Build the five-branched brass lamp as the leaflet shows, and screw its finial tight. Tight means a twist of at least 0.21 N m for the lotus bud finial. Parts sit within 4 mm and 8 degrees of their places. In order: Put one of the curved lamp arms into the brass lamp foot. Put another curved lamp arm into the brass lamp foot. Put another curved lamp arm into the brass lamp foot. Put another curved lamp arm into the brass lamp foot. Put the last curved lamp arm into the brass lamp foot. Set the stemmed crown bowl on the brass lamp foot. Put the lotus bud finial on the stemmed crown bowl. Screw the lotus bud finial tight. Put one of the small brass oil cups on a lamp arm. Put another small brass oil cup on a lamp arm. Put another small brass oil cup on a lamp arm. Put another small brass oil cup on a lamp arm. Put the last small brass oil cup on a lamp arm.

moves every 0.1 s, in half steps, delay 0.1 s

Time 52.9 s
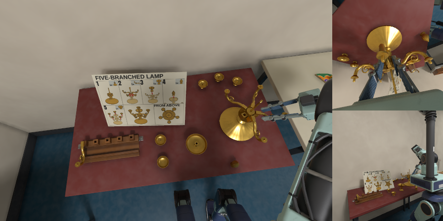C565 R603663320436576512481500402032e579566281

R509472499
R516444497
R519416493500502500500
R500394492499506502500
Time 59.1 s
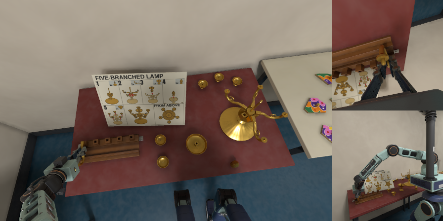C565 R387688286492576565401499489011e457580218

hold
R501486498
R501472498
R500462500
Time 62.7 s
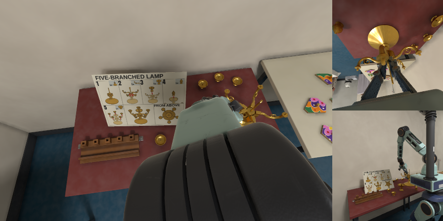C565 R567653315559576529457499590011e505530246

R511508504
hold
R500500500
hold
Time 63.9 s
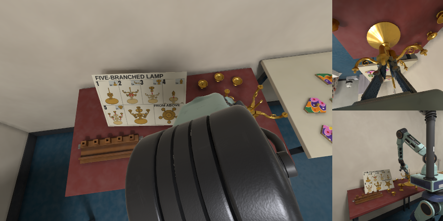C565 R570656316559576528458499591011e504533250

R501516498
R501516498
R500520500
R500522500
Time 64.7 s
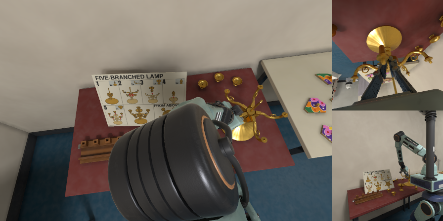C565 R570663316559576529458498591011e498540254

hold
R500500500500500500521
hold
hold
hold
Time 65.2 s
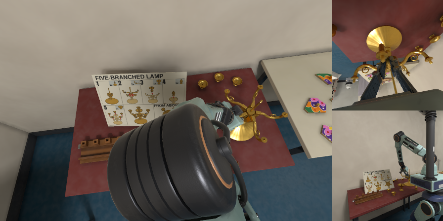C565 R570663316559576529458498591021e498540254

hold
hold
R496492499
R490476497
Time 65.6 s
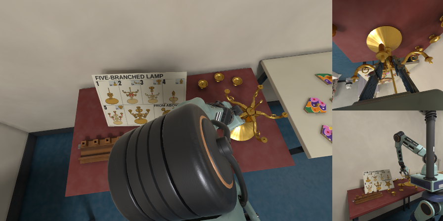C565 R570663316559576529458498591032e498540254

R478454489e533448462
R462432482498498499500
R438430470497496501500
R412444458497494503500
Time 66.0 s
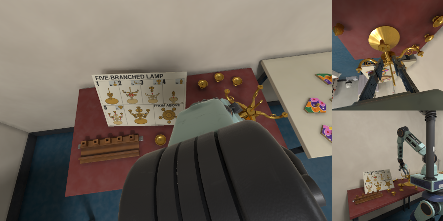C565 R564652313558576529457499590032e504530246

R397470447496492505504
R392502443493494508500
R393530441493496510500
R398552443493496510500
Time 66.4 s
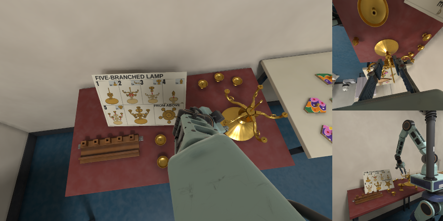C565 R542648301552580529452499588036e509520231

R410570447493496508500
R424580455496496505500
R446578466497496501500
R472562483
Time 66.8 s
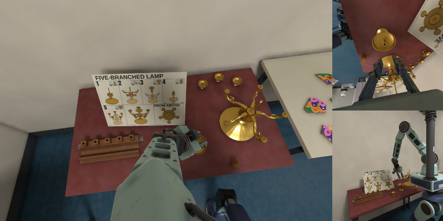C565 R524663291548583529449500586036e498526230

R491542495
R498524499
R500510500
hold
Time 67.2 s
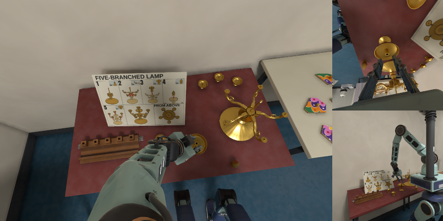C565 R522671289548583528449500586036e489534232

hold
hold
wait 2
R503516503
R506532506
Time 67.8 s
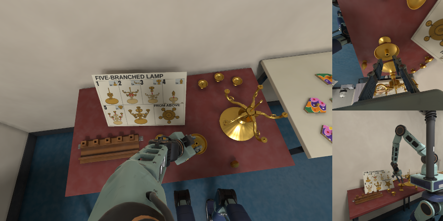C565 R522671289548583528449500586036e489534232

R508540509501498498500
R508538507
R508528502
R504514501
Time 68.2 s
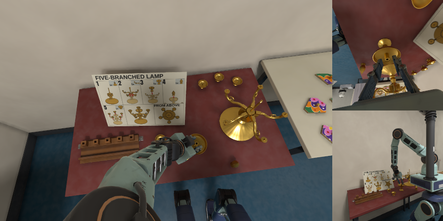C565 R523679291549583529448500586036e481542235

hold
hold
R500500500500500500464
hold
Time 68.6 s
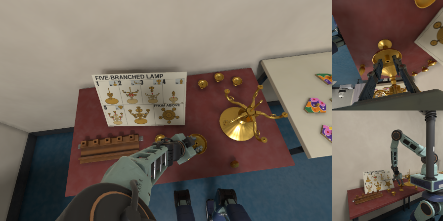C565 R524680291548583529448500586036e481543235

hold
hold
hold
hold
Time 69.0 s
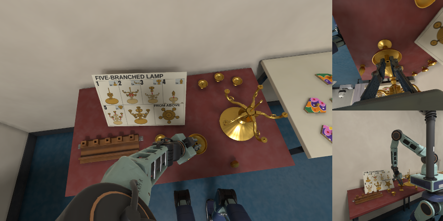C565 R524680291548583529448500586017e481543235

hold
hold
R500482500
R501458503
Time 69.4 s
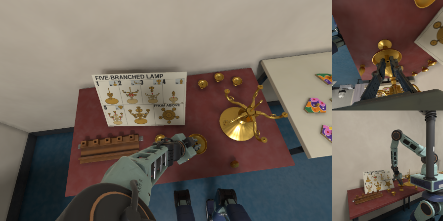C565 R524680291548583529448500586016e481543235

R505428512499502502500e572430497
R508404521499506504500e600416495
R517390534498508506500
R524390545497508503500
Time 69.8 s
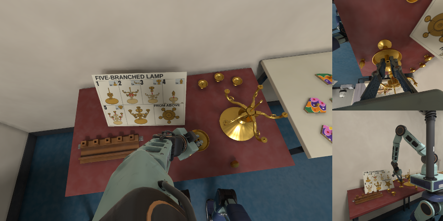C565 R524666293547584528450500586016e495530234

R536394551500506500500
R547398552503504497500
R555402544505502491500
R563402539507500483500
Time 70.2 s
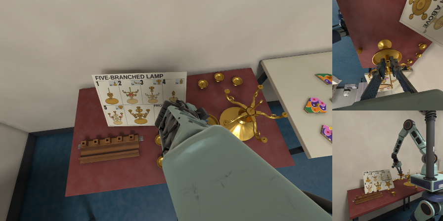C565 R532644304547585525454500589016e514518231

R570404532510498480500
R575406528512496476500
R583408524512496474500
R586412520514496475500
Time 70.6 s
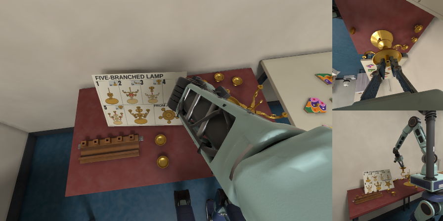C565 R547623311557576530453501588016e524514224

R591420518513496479500
R595430519509500484500
R592460520501510496500
R581494523493520510500
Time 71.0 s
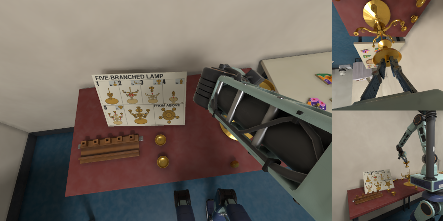C565 R567606316567564538451500587016e534511219

R562524523489526522500
R545540522489526530500
R528534519492520527500
R517518514496512520500
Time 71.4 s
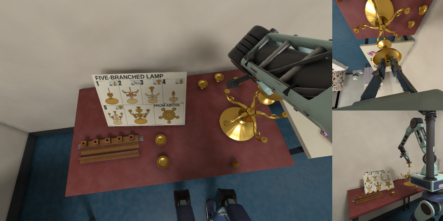C565 R581609321561577520467502594016e530514230

R510504509499506510500
R507498504
hold
hold
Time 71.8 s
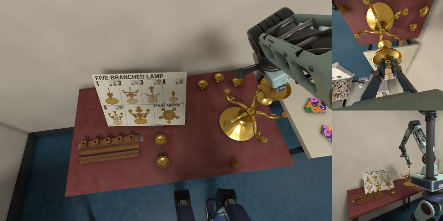C565 R584612323555583515473501596016e531516235

R500496500
hold
hold
hold
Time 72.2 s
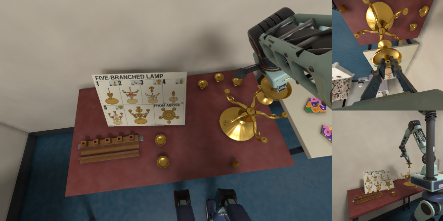C565 R584612323555582515473501596016e531516235

hold
R499502497501500503500
R497506497
R499508497501500503500
R499512497
R501512498
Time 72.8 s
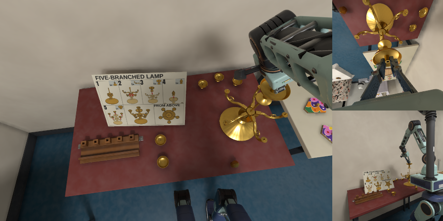C565 R584613323553583516473500596016e531515235

R500512500
R499514502
R499514504
R499510502
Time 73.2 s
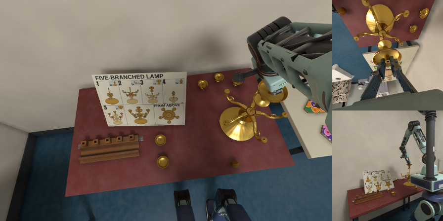C565 R584616323553583515473500596016e530516237

R498508499
R499504496
R500502494
R501506496
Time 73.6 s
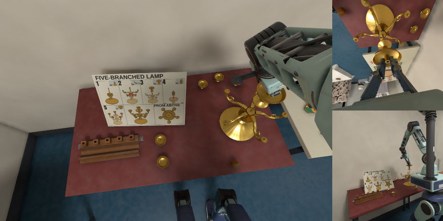C565 R584618323553583516473499596016e530517237

R501508498
R499504502
hold
R500498500
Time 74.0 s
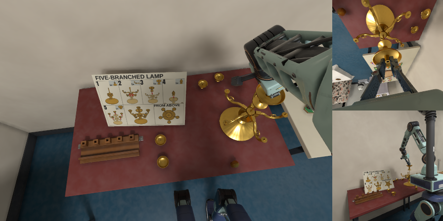C565 R584620322553583515473500596016e529517238

hold
R500500500
R498512499
R498526499
R500540500
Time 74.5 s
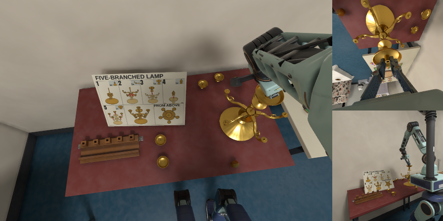C565 R584622323553583516473499596016e529517239

R500548500
R498552499
R496550499
R498542499
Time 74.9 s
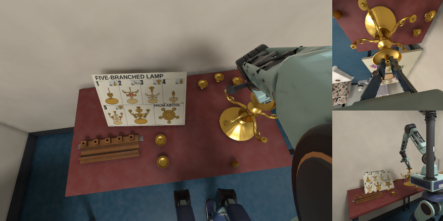C565 R584633323553583515473500596016e526521245

R498532499
R498518499
R498510499
hold
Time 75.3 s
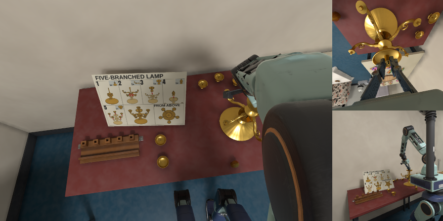C565 R584639323553583515473500596016e524524249

hold
hold
R500500500500500500520
hold
hold
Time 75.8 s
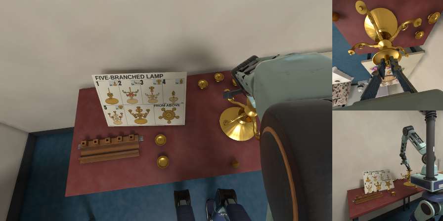C565 R584640323553583516473499596020e523524250

hold
hold
hold
R496492499
R492476498
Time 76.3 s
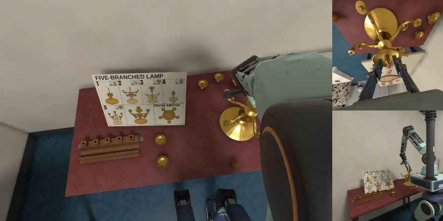C565 R584639323553583516473500596036e523524250

R487458494499494504500
R481446488498484508500
R477454478493470515500
R477474468489452522500
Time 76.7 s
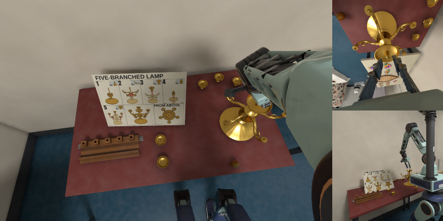C565 R580630321548585519464499593036e527519242

R479500460484444524500
R478518456482442524500
R476538449480442523518
R475556438479442521500
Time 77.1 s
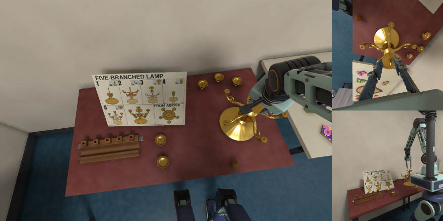C565 R575631312524594523430500572037e541512228

R476572428478440516500
R477586420477436512500
R482590417478432510500
R488586419481430507500
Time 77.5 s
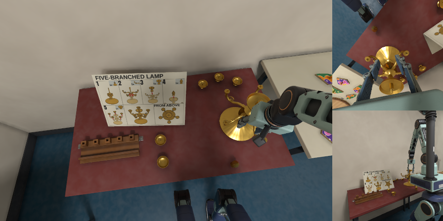C565 R570647296505599514406500533054e546513230

R493582422484430503500
R498578426487428500500
R501572435490430499500
R504570440492436498500
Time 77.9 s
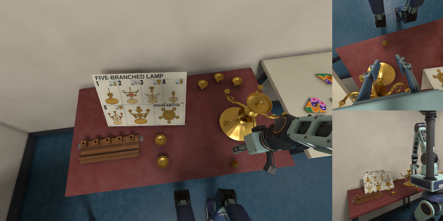C565 R570665280499600504402500481054e553516239

R504562455494450498500
R503548471496468499500
R502534486498482499500
R502520494
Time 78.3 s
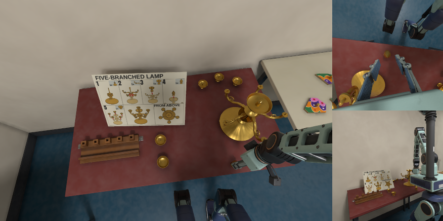C565 R570678271499600500413500450054e561522248

R500510500
hold
hold
hold
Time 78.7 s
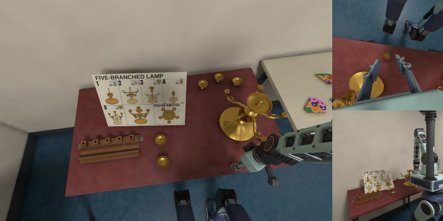C565 R570680271499600500414500449054e563524251

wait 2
R503514499498498499500
R504530499
R502542501
R500546500
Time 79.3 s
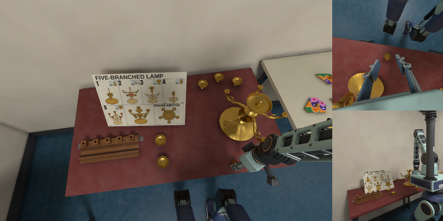C565 R571683271500600500414500448054e564527254

R500546500501500498500
R502540501
R500528500
R500514500
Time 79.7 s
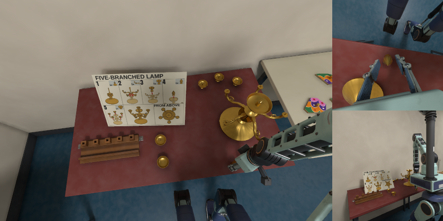C565 R571692271500600499414500448054e567535263

hold
hold
R500500500500500500460
R500500500500500500460
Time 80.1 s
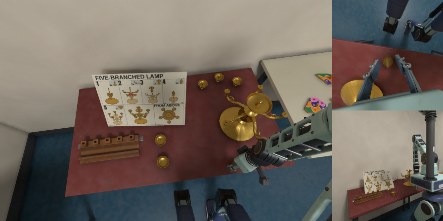C565 R571694271500600500414500448054e568537265

R500500500500500500460
R500500500500500500460
R500500500500500500466
hold
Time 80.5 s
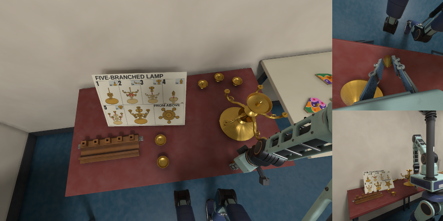C565 R571694271500600500414500448029e568537265

hold
hold
hold
hold
R500480500500498500500
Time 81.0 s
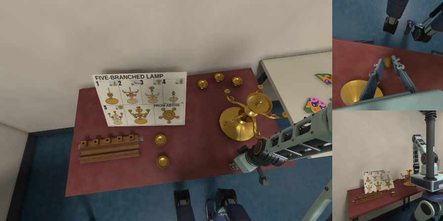C565 R571694271501600500414500448029e568537265

R501458504502490501500
R500434515503470503500
R502418528505446506500
R503404537505428506500
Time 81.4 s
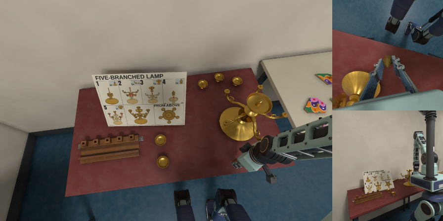C565 R571684273499600501423500436029e566530257

R504394541503420503500
R503386539502428501500
R502380534500438500500
R501376530499448497500
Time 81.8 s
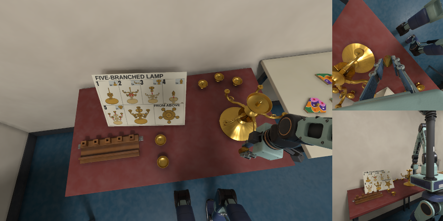C565 R572660281497600502468501405029e565517236

R503374530498456493500
R504376533499462491500
R507380538500462492500
R514394550500460494500
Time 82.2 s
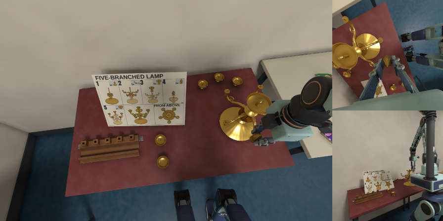C565 R572633288502600501501501400029e554511220

R521414567500454494500
R531460589501448498500
R539500604499444502500
R543532603499446504500
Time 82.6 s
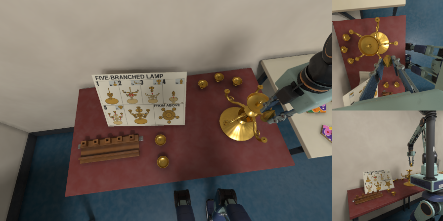C565 R577618303505600502536500407029e555511221

R539540592501454504500
R527532569501468504500
R517518547501482503500
R508506528502490501500
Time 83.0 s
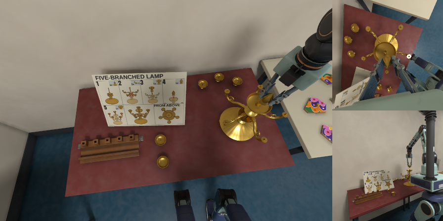C565 R585625321501600501562500421029e569520239

R504498514
hold
hold
hold
hold
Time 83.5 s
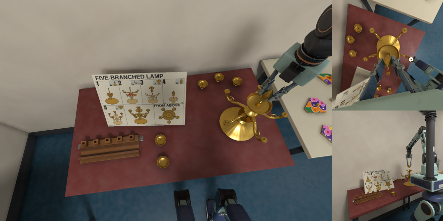C565 R585625323501600502564501423029e571522242

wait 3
R503502499
R504506499
R503510499
R500512500
R500512500
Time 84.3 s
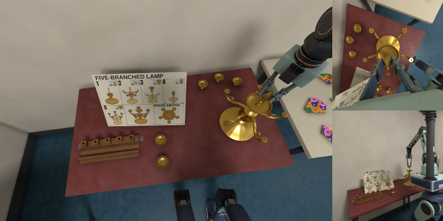C565 R586627323500600502564501423029e572522243

R500512500
R500510500
R500510500
R500510500
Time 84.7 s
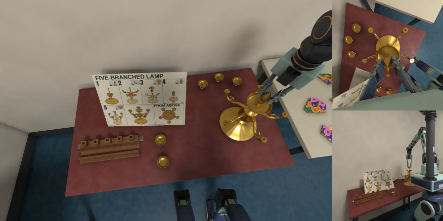C565 R586630323501600502564501423029e572523243

R500508500
hold
hold
R500502500501534498500
